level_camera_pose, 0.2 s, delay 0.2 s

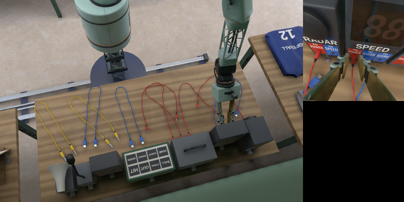R 441 1239 383, 16 74 -65, -97 0 -24, 29. Base. Camera 1302, 2 92 38, 100 -2 0
R610810346516574435403500476029 B500500500

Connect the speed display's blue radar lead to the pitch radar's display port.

R613803352511575434401500483029
